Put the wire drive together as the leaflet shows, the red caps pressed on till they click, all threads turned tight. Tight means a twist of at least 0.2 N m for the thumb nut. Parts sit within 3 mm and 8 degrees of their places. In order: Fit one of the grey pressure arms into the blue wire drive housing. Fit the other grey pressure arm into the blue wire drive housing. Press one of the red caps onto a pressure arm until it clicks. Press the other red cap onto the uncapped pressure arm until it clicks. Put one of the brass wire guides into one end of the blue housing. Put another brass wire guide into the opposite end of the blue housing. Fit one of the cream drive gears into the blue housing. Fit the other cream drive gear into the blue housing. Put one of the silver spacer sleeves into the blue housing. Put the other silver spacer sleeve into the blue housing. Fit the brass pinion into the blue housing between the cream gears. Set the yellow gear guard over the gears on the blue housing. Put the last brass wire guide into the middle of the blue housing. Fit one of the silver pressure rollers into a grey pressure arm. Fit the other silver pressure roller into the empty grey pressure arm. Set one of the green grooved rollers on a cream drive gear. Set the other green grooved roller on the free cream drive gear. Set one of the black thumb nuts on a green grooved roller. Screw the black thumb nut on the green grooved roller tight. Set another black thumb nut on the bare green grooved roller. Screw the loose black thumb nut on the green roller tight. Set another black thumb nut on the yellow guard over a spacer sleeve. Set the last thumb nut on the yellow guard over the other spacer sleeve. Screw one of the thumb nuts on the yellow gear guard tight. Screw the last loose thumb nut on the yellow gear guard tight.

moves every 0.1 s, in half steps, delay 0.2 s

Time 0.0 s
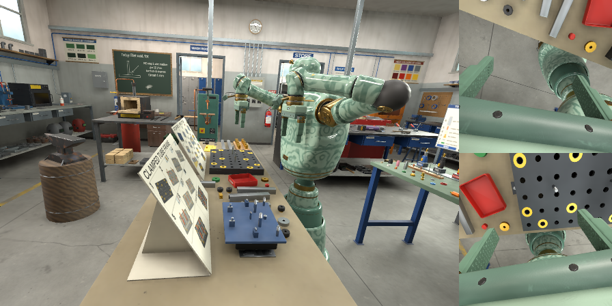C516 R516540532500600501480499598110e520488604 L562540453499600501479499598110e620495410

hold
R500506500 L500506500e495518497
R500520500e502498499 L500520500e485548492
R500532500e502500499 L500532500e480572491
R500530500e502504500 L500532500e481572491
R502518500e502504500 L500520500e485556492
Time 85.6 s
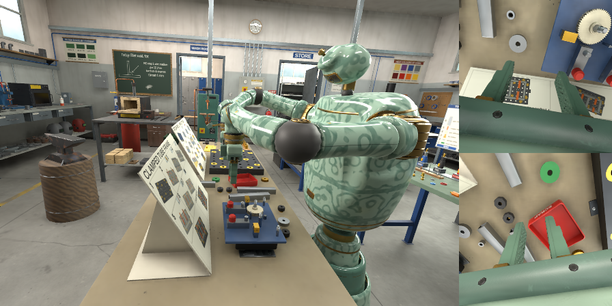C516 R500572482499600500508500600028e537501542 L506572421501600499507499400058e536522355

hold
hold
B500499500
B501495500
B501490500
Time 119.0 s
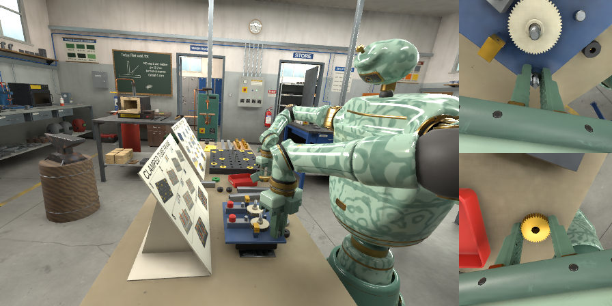C516 R551605500500600500583500556035e590521554 L537590372500600500583500556014e572517311

hold
R502488499 L500490500
R500468498500502500500 L500468500
R496446483500504500500 L502438499
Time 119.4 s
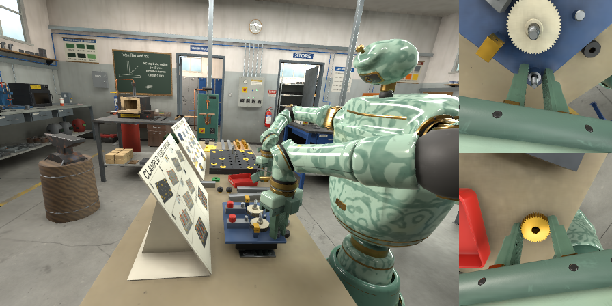C516 R551605500500600500583500556035e590521554 L537590372500600500583500556021e572517311

R492428457500506500500 L504410493
R487430425500510500500 L514410475
R482444395498512500500 L530430445
R478458377498512500500 L544462418500500498500
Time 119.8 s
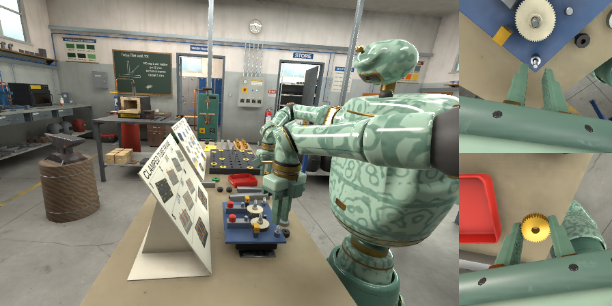C516 R550593494500600500585500553035e589519554 L537576371499600500583501556021e573510309

R478462371498514500500 L555490400
R478464369498516500500 L555508406
R478464371498518500500 L544514428
R477464373498518500500 L527512457
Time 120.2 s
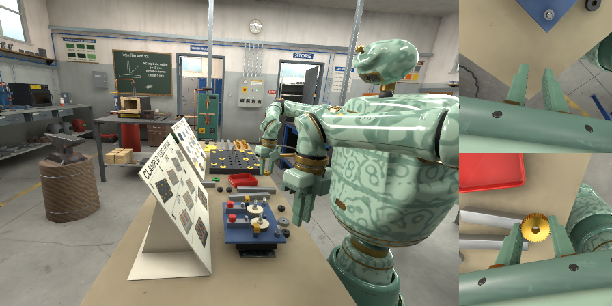C516 R546584470500600500590499544035e568514540 L547570354499600500583500556021e588507298

R477466373498518501500
R477466373498520501500 L503502495
R475464373498520501500
R475464373498518500500
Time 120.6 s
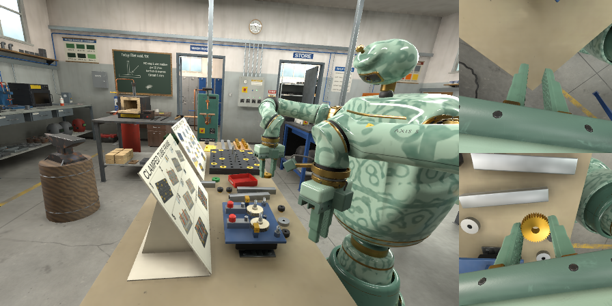C516 R541577444500600501595500532035e552511517 L551572346500600500583500556021e598511291

R477464373500518502500
R475462373500516502500
R475464375498516501500
R477474383498514501500
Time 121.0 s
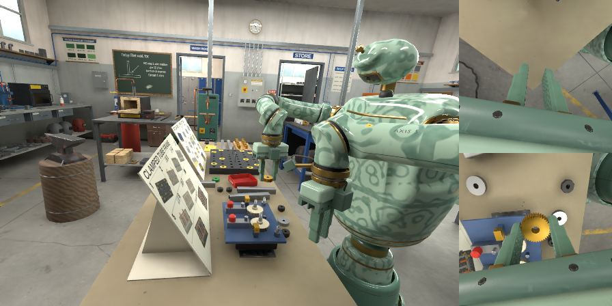C516 R537570418501600501598499519035e544508492 L551572346500600500583500556021e598511291

R483492401498512501500
R485526426498508501500
R488568454500508502500
R493586476500506502500
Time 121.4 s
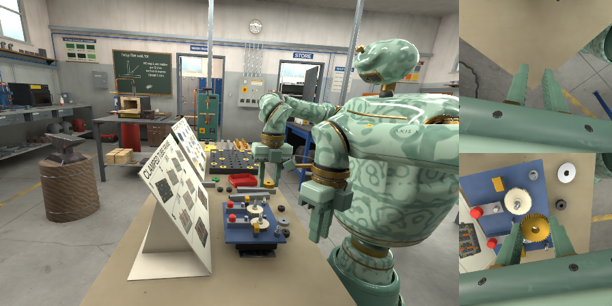C516 R533566395501600500599499510035e545506468 L551572346500600500583500556021e598511291

R496574491
R498550500
R499526504
R500510502
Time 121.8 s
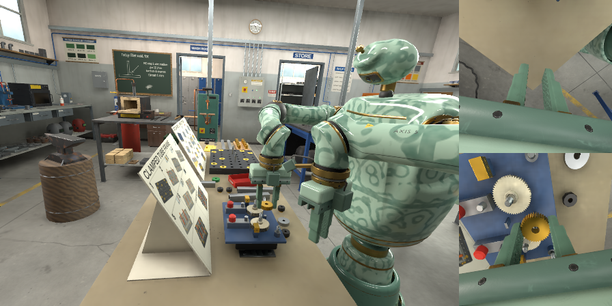C516 R532582390501600500600499507035e546515460 L551572346500600500583500556021e598511291

R500502502
hold
hold
R500504500
R502510500
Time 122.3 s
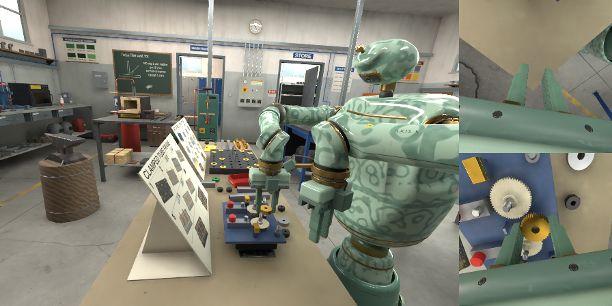C516 R532584390500600500600500507035e545518461 L551572346500600500583500556021e598511291

R502518500
R502522500
R500524500
R502520500
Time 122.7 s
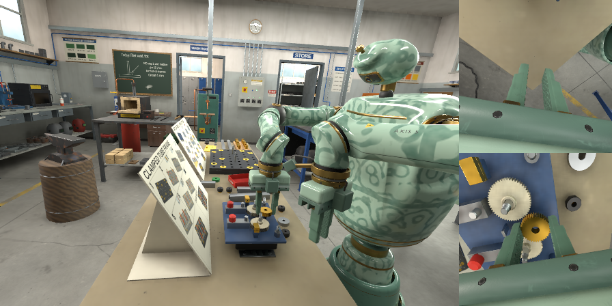C516 R532586390500600500600500507035e545519460 L551572346500600500583500556021e598511291

R501512502
hold
hold
R501502502500500500510
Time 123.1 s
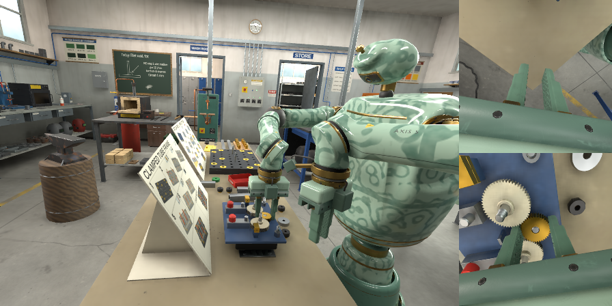C516 R532590390500600500600500507035e545521460 L551572346500600500583500556021e598511291

R501502502500500500505
hold
R500502500
R500492500
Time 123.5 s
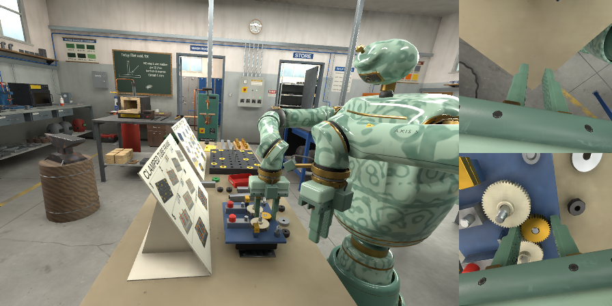C516 R532590390500600500600500507040e545521460 L551572346500600500583500556021e598511291

R500474500
R500446500
R501416502
R503410515
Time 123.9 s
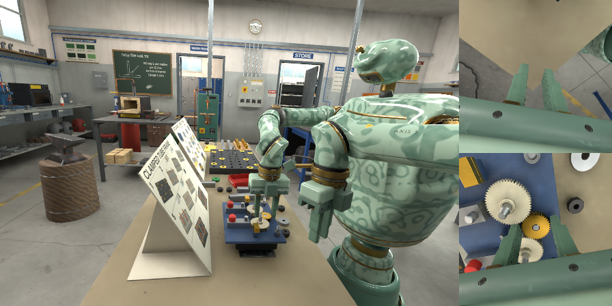C516 R532587390500600500600500507040e545520460 L551572346500600500583500556021e598511291

R504424536
R505456565
R506484594
R508502611
